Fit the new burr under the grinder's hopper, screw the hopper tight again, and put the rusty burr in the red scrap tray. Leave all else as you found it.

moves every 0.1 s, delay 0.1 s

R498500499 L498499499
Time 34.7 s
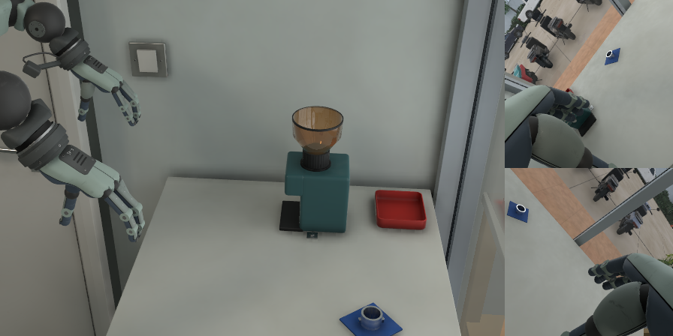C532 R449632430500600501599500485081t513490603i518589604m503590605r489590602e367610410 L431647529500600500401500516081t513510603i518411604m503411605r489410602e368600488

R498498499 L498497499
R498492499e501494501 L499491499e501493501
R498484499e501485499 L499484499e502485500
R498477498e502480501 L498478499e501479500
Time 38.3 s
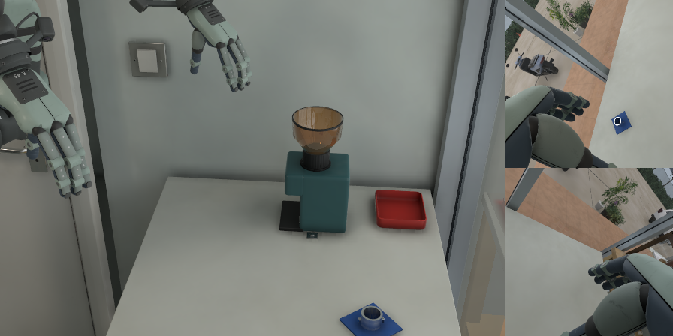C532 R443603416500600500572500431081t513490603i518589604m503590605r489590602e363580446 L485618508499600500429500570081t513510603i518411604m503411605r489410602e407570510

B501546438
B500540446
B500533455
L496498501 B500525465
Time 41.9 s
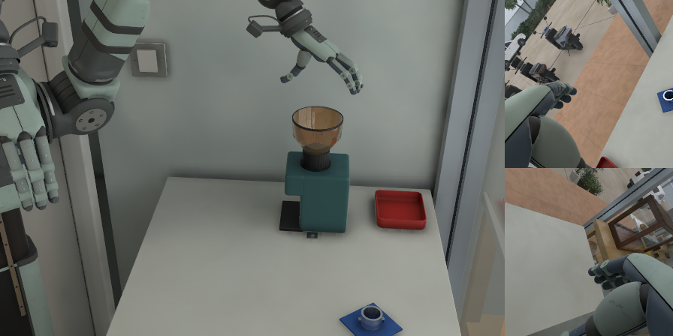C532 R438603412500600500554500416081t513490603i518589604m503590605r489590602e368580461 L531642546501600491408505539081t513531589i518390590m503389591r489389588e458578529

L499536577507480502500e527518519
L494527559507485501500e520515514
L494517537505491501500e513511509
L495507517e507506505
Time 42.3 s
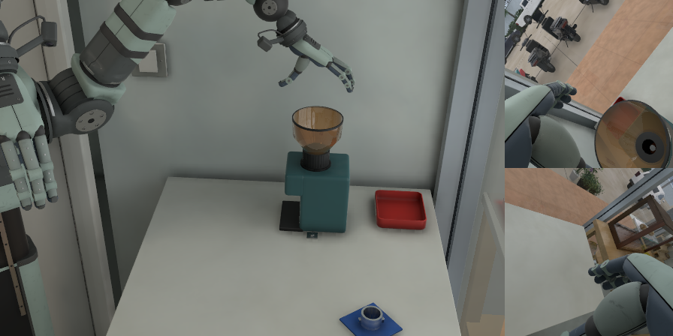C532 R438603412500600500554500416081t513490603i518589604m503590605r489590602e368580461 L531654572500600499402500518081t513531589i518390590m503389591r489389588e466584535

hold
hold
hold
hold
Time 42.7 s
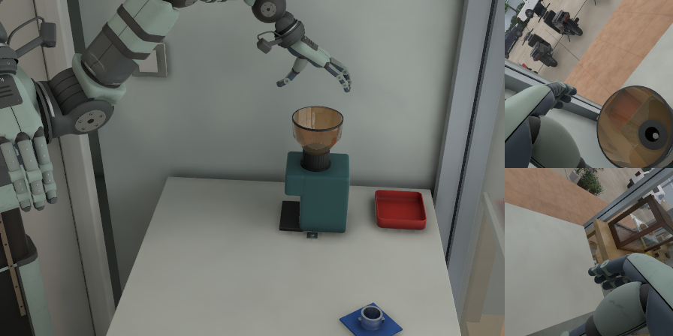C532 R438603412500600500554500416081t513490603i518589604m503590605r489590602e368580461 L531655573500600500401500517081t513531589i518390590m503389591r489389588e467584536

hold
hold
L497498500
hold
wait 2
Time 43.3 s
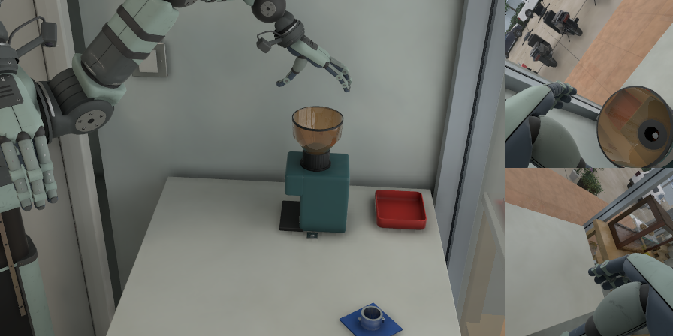C532 R438603412500600500554500416081t513490603i518589604m503590605r489590602e368580461 L530655573500600500401500517081t513531589i518390590m503389591r489389588e467584536

L501505496500499500500
L504511492500498500500
L506519487500497500500
L507524485500496499500
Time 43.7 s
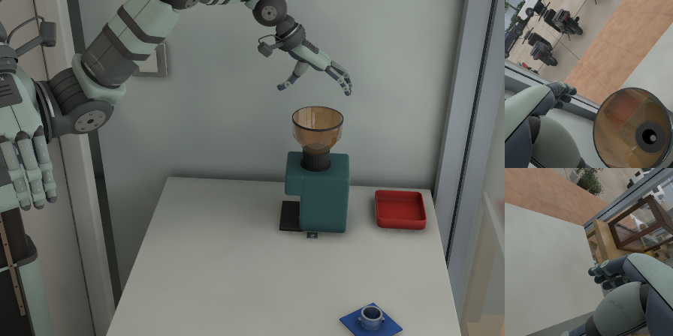C532 R438603412500600500554500416081t513490603i518589604m503590605r489590602e368580461 L532658571500600500401500515081t513531589i518390590m503389591r489389588e468586533

L504525489
L501521495t500499502i500503503m500502502r500502502
L499516499500499500500t500495505i500507505m500506504r500505504
L498510501t500492507i500510507m500509507r500509507
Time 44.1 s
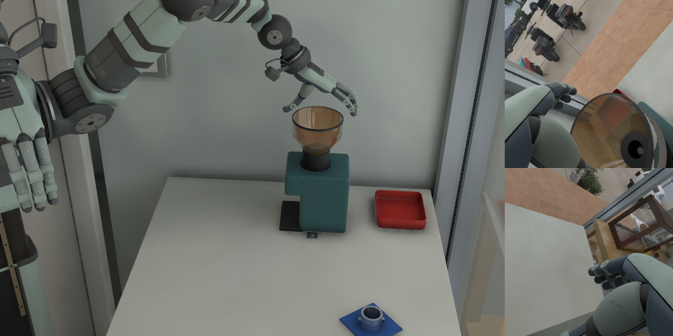C532 R438603411500600500554500416081t513490603i518589604m503590605r489590602e368580461 L534667567500600500401500512081t513531589i518390590m503389591r489389588e471589530

L498504501500500500500t500489508i500511508m500511508r500511508
L498501500t500493505i500511508m500511508r500512508
Lt499502498i500512507m500512507r500511507
Lt499505495i500508504m500512505r500511506
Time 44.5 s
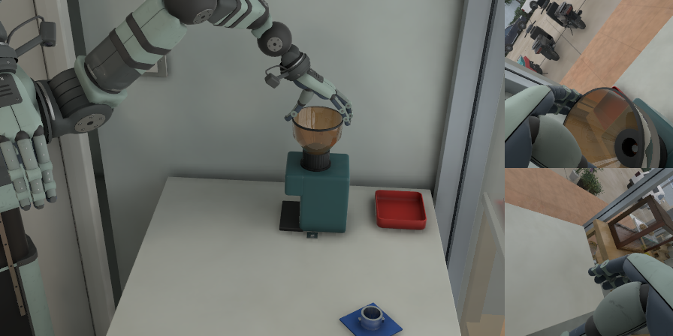C532 R438603412500600500554500416081t513490603i518589604m503590605r489590602e368580461 L534670567500600500401500511081t513525595i518401599m503401600r489400596e472590530

Lt500500499m500500499r500507504
Lt500496502i500507502m500498498
hold
hold
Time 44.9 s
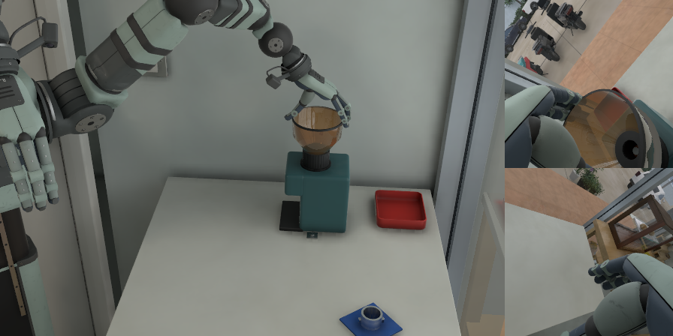C532 R438603412500600500554500416081t513490603i518589604m503590605r489590602e368580461 L534670567500600500401500512081t513527593i518407602m503406602r489410602e472590530

Lt499498501
Li500507503r500501500
Lt500501499
L498500501
L497500501
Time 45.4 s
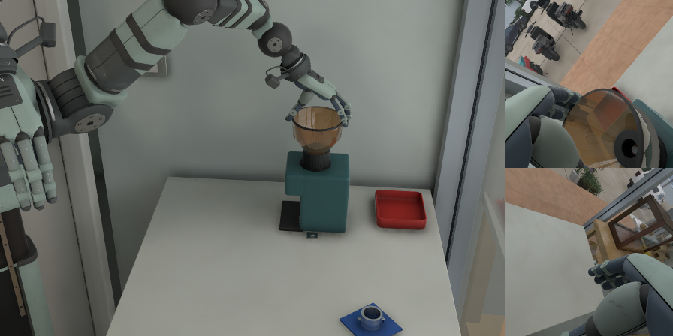C532 R438603412500600500554500416081t513490603i518589604m503590605r489590602e368580461 L534670567500600500401500511081t513526594i518406602m503405601r489411602e472590530

L496500501500497500500
L496500501500492500500
L497500501500480500500
L497499502500467500500i498506502
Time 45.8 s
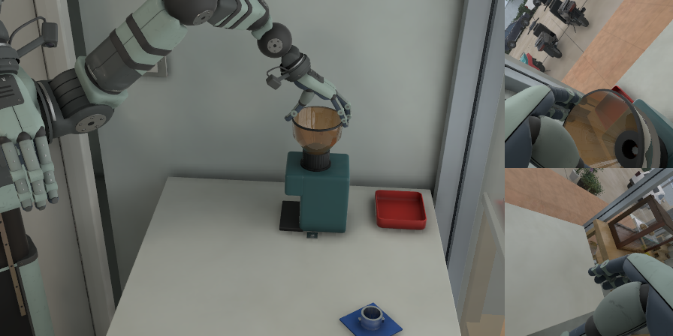C532 R438603412500600500554500416081t513490603i518589604m503590605r489590602e368580461 L534670567500600500400500507081t512527593i519407602m503405601r489411602e472589528

L497499503500454500500r500502501
L497499505500445500500r500503501e497517448
L497499504500442500500t501499501e499522455
L496499504500441500500t500495503i498506502
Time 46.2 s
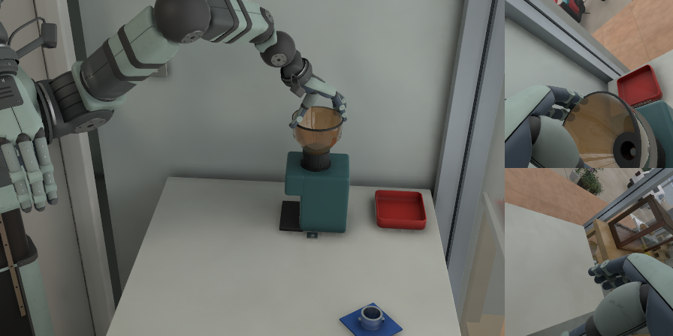C532 R438603411500600500554500416081t513490603i518589604m503590605r489590602e368580461 L535670567500600500419500442081t513526594i520407602m503405601r490409602e470594507

L494499504500441500500t500494504m500501501r499503501
L495499503501441499500r500501500
L494500502501441500500i497508502
L494500501500441500500t502497501i497506502m500501500
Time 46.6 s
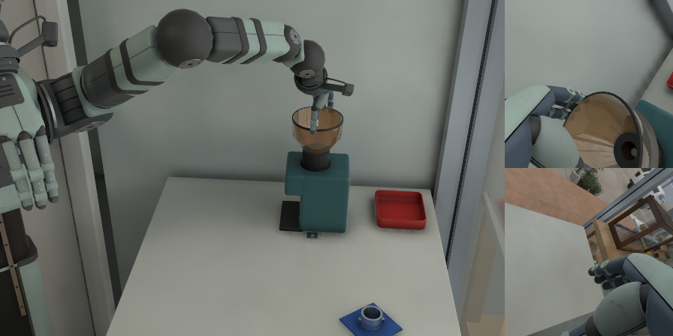C532 R438603412500600500554500416081t513490603i518589604m503590605r489590602e368580461 L535670568500600500478500403081t511523596i522407602m503405602r490408602e471598504

L494500500500441500500t500500499i499502501m500500499r500501500
L495500499500441500500t497502498i501500500m500499499r501500500
L496500499500443500500t496503498m500498499r501499500
L496500498500447500500t498502499i499500500m500498499r500499500
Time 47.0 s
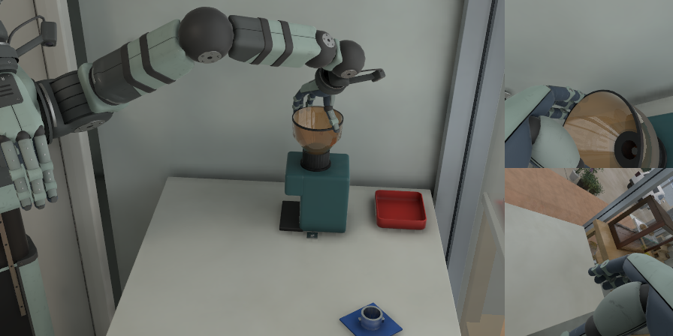C532 R438603412500600500554500416081t513490603i518589604m503590605r489590602e368580461 L534670569500600500566500425081t512523596i523405601m503405601r490407601e482605525

L496500498500456500500t500502499m500498499r500499499
L497499498500467500500t500503497i498498499m500496498r500497498
L497499498500481500500t501505496i497493494m500491494r500492495
Lt501504496i496489490m500490493r500492495
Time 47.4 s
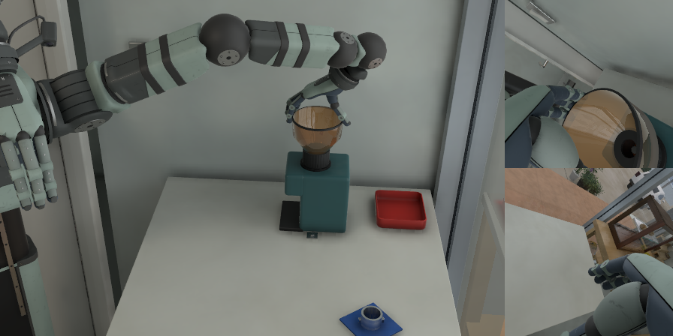C532 R438603412500600500554500416081t513490603i518589604m503590605r489590602e368580461 L533670569499600500596501472081t511527593i523403600m503402600r490405600e486612536

Lt501503497i496488489r500490493
Lt501502498i497493495m500496497r500493494
Lt501501499i499499499m500498499r500494495
Lt500500501i500501502
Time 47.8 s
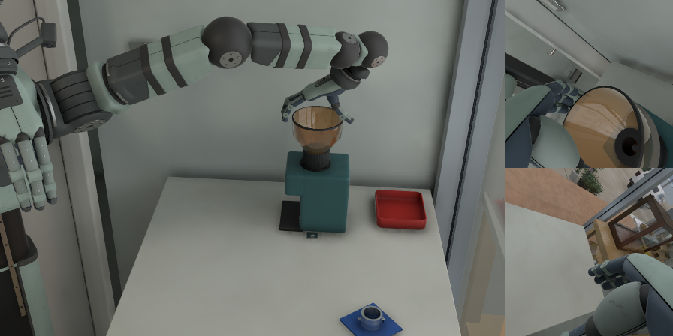C532 R438603411500600500554500416081t513490603i518589604m503590605r489590602e368580461 L533670568499600500597501474081t512530590i518391590m503393594r490394592e487612536

L498499502t500499502
Lt500498502i500501501
Lt500499501
hold
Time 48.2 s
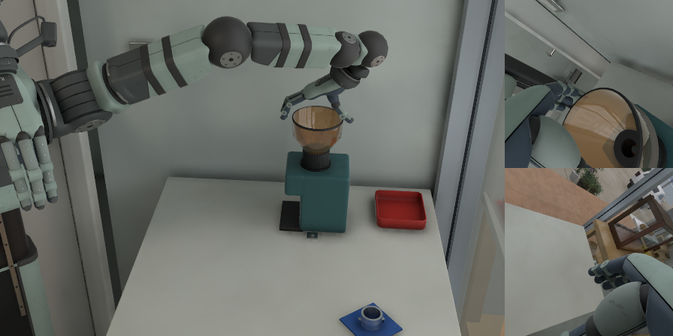C532 R438603412500600500554500416081t513490603i518589604m503590605r489590602e368580461 L533670569499600500597501474081t513529591i518392592m503393593r490392590e487612536

L497499500
hold
L498499501500506499500
L499498501500516499500
L500498500500530500500
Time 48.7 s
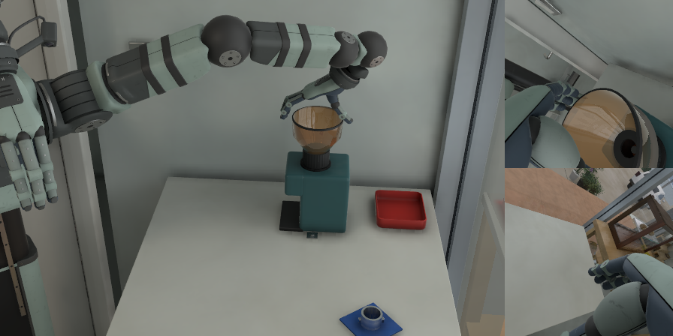C532 R438603412500600500554500416081t513490603i518589604m503590605r489590602e368580461 L533670569500600500593500464081t513529592i518393592m503393593r490392590e486610534

L500498500500544500500
L499498500500553500500
L499497500500555500500e481484452
L499498500500555500500
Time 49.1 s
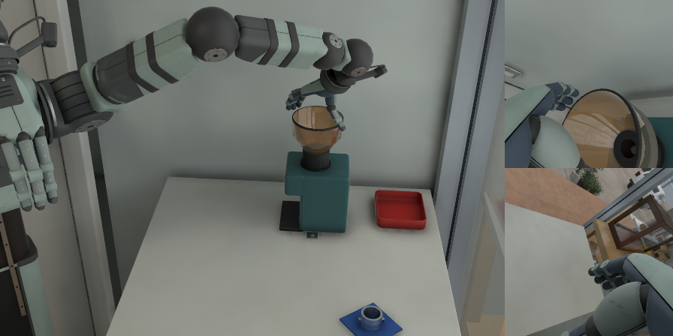C532 R438603411500600500554500416081t513490603i518589604m503590605r489590602e368580461 L534670569499600500547501412081t513529592i518393592m503393593r490392590e479601517

L500499499500555500500
L500499500500556500500
L500499500500556500500
L499499499500555499500
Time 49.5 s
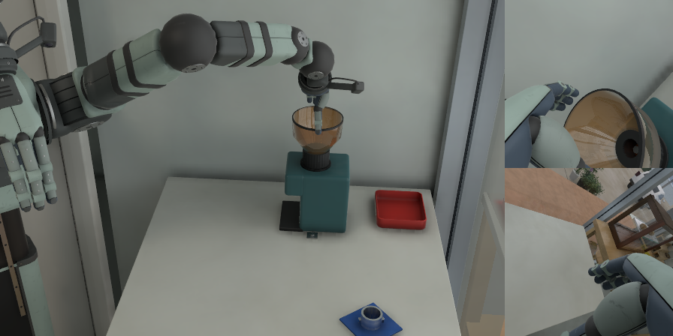C532 R438603412500600500554500416081t513490603i518589604m503590605r489590602e368580461 L534670568499600500469500405081t513529592i518393592m503393593r490392590e471599503

L499499499500555499500
L499499499500555500500
L498500500500556500500
L498500500500556500500
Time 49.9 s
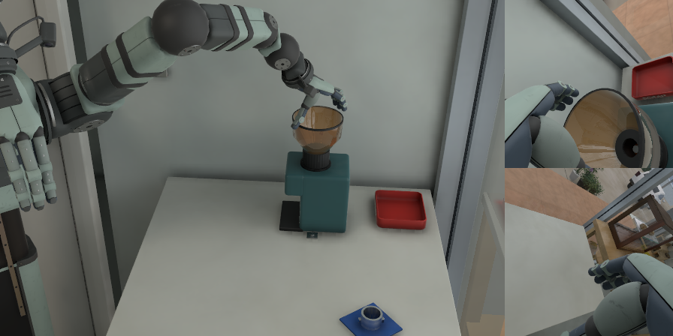C532 R438603412500600500554500416081t513490603i518589604m503590605r489590602e368580461 L534670567500600500410500457081t513529592i518393592m503393593r490392590e470592513

L498500500500556500500e509493558
L498500500500556500500
L497500499500556501500
L496501499500551500500t500497503i500503503m500503503r500503503
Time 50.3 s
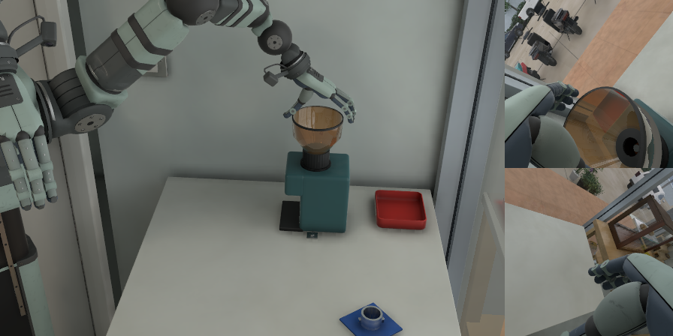C532 R438603412500600500554500416081t513490603i518589604m503590605r489590602e368580461 L534669567500600500407500536081t513529592i518393592m503393593r490392590e474591538

L496502500500542500500t500493505i500506505m500507505r500507505
L497501500500524500500t500490507i500509507m500510507r500510507e499509532
L498500499500501500500t500490506i500511507m500511507r500511507
L499498499500479500500t500500501i500512507m500512507r500512507
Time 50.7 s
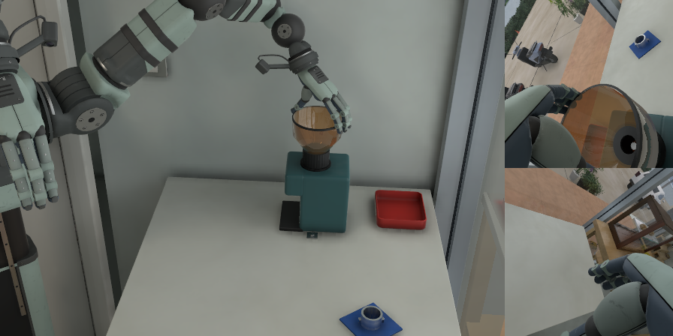C532 R438603412500600500554500416081t513490603i518589604m503590605r489590602e368580461 L533670568500600500425500566081t512524596i518401599m503402600r490401597e474594550

L500498499500462500500t500503497i499504503m500506503r500506504e499488458
L500499499500451500500t502498500i499504501m500498498
L499500502500444500500m500495497e491489440
L499499503500442499500t501490505i499505502m500501500r500502501
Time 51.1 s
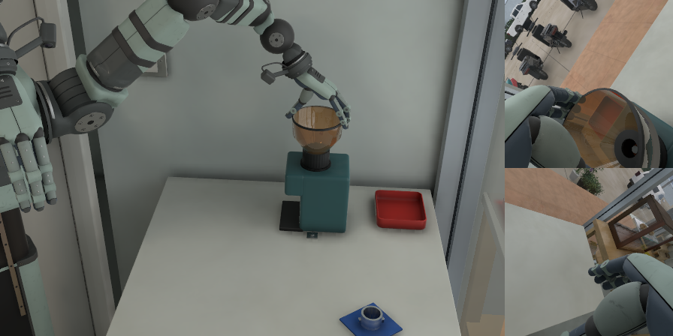C532 R438603411500600501554500416081t513490603i518589604m503590605r489590602e368580461 L534670567499600500400499507081t513523596i518404600m503404601r490407601e471589530

L499498503501441499500r500503501
L500498503501441500500i499505503
L501499503500441500500t499495502i499507503
L501499503500441499500t498495502i499508503m500503501
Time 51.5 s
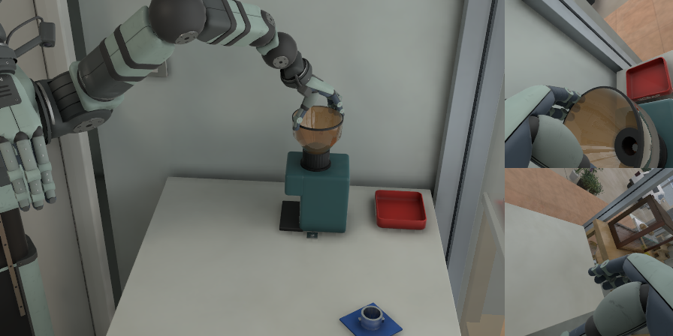C532 R438603411500600500554500416081t513490603i518589604m503590605r489590602e369580461 L534670568499600500429499430081t514519598i518403600m503405602r490409602e469593508

L500499503501441499500t498494502i499509503
L499499504501441499500
L499499504500441499500t500493503m500504501r501503501
L498499503500442500500t500496502i500504501m500502500r500501500
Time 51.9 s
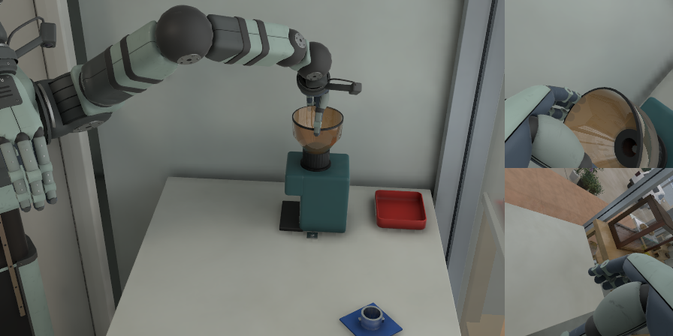C532 R438603412500600500554500416081t513490603i518589604m503590605r489590602e369580461 L534670568500600500506500400081t512519598i518404601m503405602r489409602e473598509

L498499503500443500500t501500500i500499500m500499500r501500500
L497500502500450500500t501500500r500499500
L497500502500460500500t500500499i500499499m500499499r500499499
L497499502t500501499i500500499m500499499r500499499
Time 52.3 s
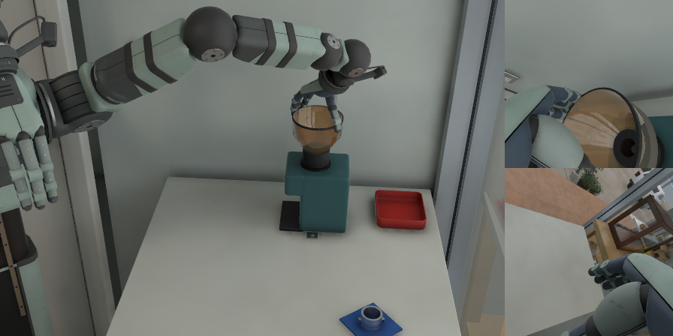C532 R438603412500600500554500416081t513490603i518589604m503590605r489590602e368580461 L534670569500600501570500429081t511520598i518402600m503404602r489407601e482604523

L498498502499505500500t501502499i500499499m500499499r500499499
L498497501500528500500t501505496i500495496m500495496r500494497
L498497500500544500500t499508494i500492494m500491494r501490493
L499498499500552501500t499509491i500492494m500490493r501487491e481490460
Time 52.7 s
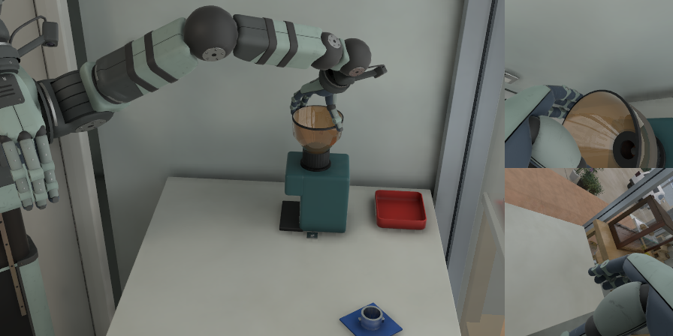C532 R438603412500600500554500416081t513490603i518589604m503590605r489590602e368580461 L534669569500600500545500411081t512526594i518398596m503399598r489402598e478600516

L499498499500555501500t501505495r501492494
L500499499500555500500t502501499r500494495
L500499500500555500500t501498502
L500499500500555500500e490490497
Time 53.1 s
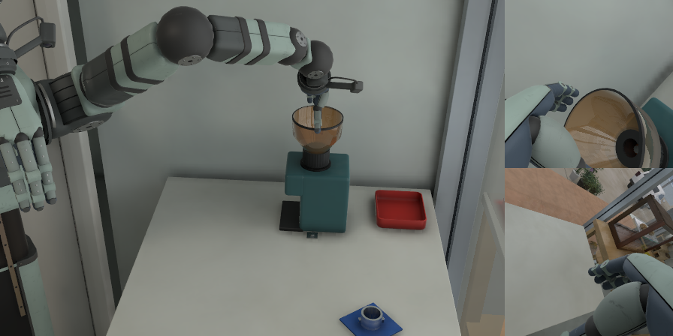C532 R438603411500600501554500416081t513490603i518589604m503590605r489590602e368580461 L534669568499600500468500405081t513530591i518393593m503392594r490393591e470596505

L499499500500555500500t500499501
L499499499499555500500
L498500499499555500500e504485540
L498500500500555500500
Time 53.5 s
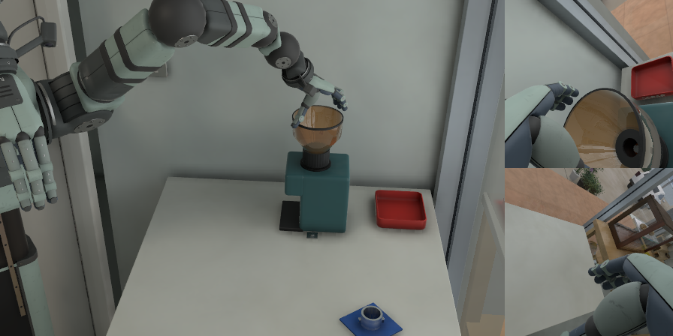C532 R438603412500600500554500416081t513490603i518589604m503590605r489590602e368580461 L534669567499600500409499457081t513528592i518393592m503392594r490392590e469590515

L498500500500555500500
L498500500500556500500
L497500499500556500500
L496501499500551500500t500497503i500504503m501504503r500502502
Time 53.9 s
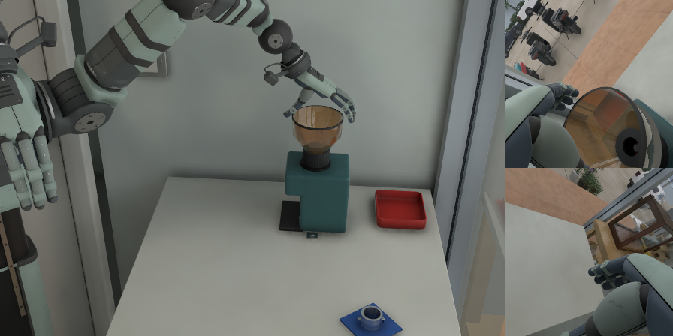C532 R438603412500600500554500416081t513490603i518589604m503590605r489590602e368580461 L534669567500600500407500536081t513528592i518393592m503392594r490392590e472590539

L496502499499542500500t500493505i500508505m501508505r500506505
L497501500500528500500t500490507i500511507m500511507r500509507
L498500500500512500500t500492506i500512508m500512508r500511508
L498499499500503500500t499502499i500510507m500511507r500512507
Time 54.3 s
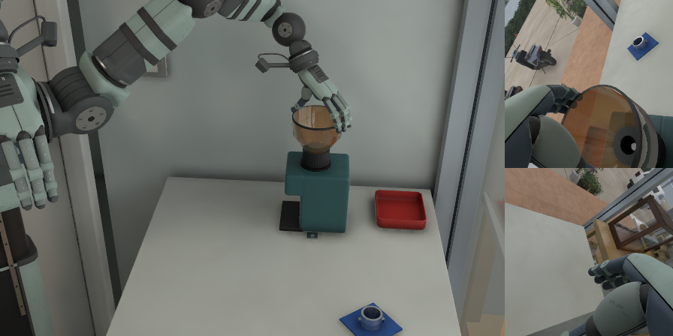C532 R438603412500600500554500416081t513490603i518589604m503590605r489590602e368580460 L533670568500600500430500572081t514523596i518402599m503402600r490400596e474595553

Lt499503497i500501501m500503501r500506504
Lt500497500i500502499m500498497
L498502502500495500500t501494502m500495496
L498501502500488500500t501491505i500505501m500502501r500501500
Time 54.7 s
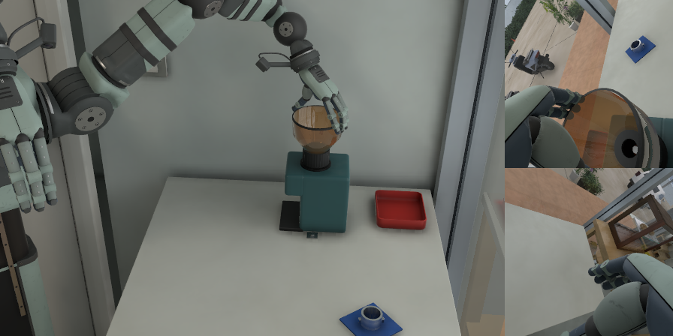C532 R438603411500600500554500416081t513490603i518589604m503590605r489590602e368580461 L533670567500600500429500571081t513523596i518403600m503403600r490406600e474595553

L499499501500475500500t501493504r500503502
L500499500500461500500i499505503
L501499500500451500500i499506503e495487445
L501499500501445500500t499495502i499507503
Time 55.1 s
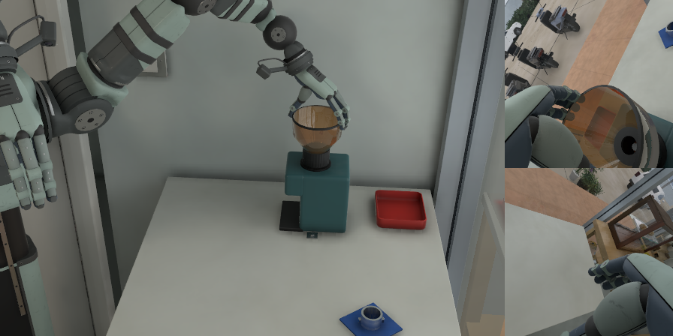C532 R438603412500600500554500416081t513490603i518589604m503590605r489590602e368580461 L533669567500600500404500527081t514520598i518403600m503404602r490408602e472589537

L501499501501443499500t499494502m500504501r500503500
L501499501500442499500
L501499502500442499500t500492503i499508503m501505501
L501498502500441499500
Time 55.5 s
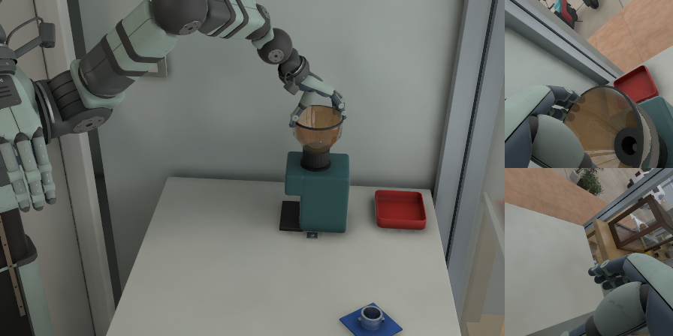C532 R438603411500600500554500416081t513490603i518589604m503590605r489590602e369580461 L534670568500600500415499447081t513519599i518404600m503404602r489409602e469591512

L501498502500441499500t500490503i499510503m501506501e504520470
L501498503501441500500
L501498503501441500500t501488504
L500498503501441499500t501487504i499510503r501502501
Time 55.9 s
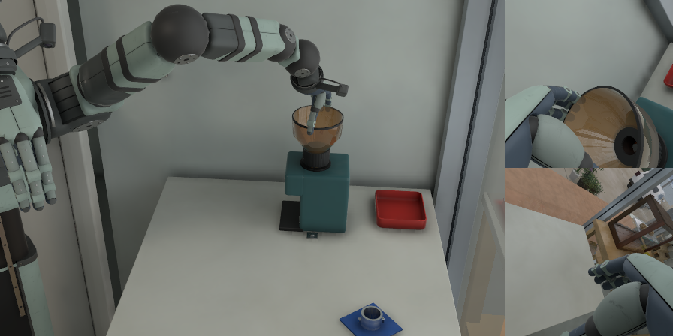C532 R438603411500600500554500416081t513490603i518589604m503590605r489590602e368580461 L534670568499600500484500401081t513519599i518405600m503404602r489409602e472597506

L499498504501442499500t501493503i500505502m500503501r500501501
L499499504500443500500t501500500i501500500m500501500r500501500
L498499503500450500500t501501500i500499500m500499500r500499500
L498499502500460500500t500501499i500499499m501499499
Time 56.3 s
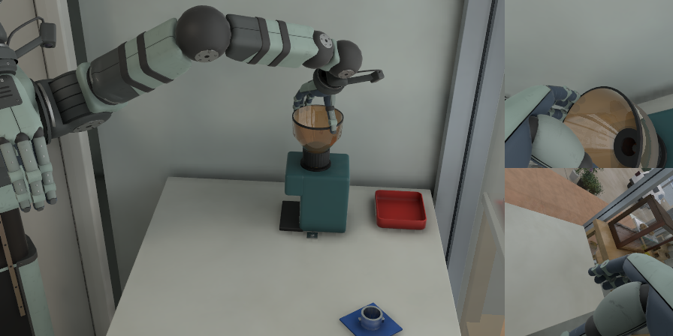C532 R438603412500600500554500416081t513490603i518589604m503590605r489590602e368580461 L534669568500600500559500419081t512520598i518403600m502403602r489409602e480602520

L498498502i500499499m501499499r501499500
L498497502500504500500t502501499m500499499r501499499
L498497501500527500500t502504496i500495496m500495496r501496497
L498497500500544501500t500508494i500491494m500491494r501489492
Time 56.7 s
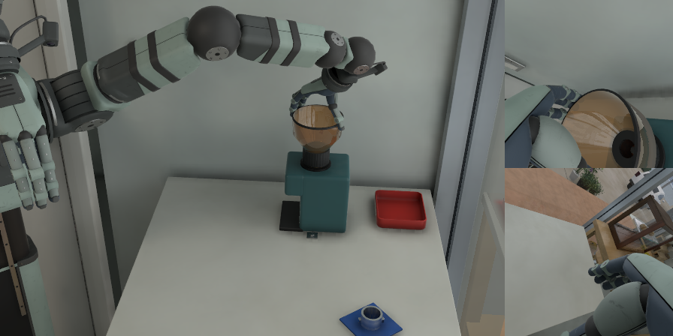C532 R438603412500600500554500416081t513490603i518589604m503590605r489590602e368580461 L534669569500600500559500420081t514523596i518402598m503401600r489406600e480602520

L498497499500552501500t498507493i500491494m500491493r501487490e481491460
L499498499500555500500t499506493r500491494
L500499499500555500500t500502498r500493495
L500499499500555500500t501499501
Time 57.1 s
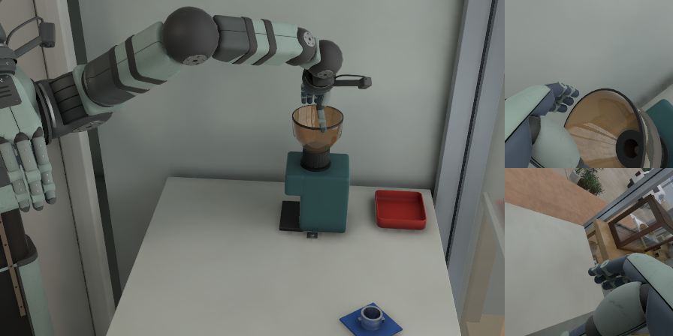C532 R438603411500600501554500416081t513490603i518589604m503590605r489590602e368580461 L534669568499600500486500401081t512530589i518393592m503393594r490394592e471598506

L500499500500555500500e491491496
L499499500500555500500
L499499499500555500500
L498499499500555500500
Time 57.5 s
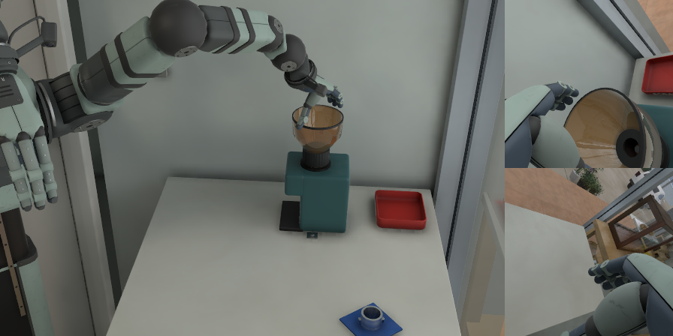C532 R438603412500600500554500416081t513490603i518589604m503590605r489590602e368580461 L534669568499600500419499441081t513529591i518393592m503392593r490392590e469592509

L498500500500554500500
L498500500499554500500
L498500500499555500500
L497500499500556500500
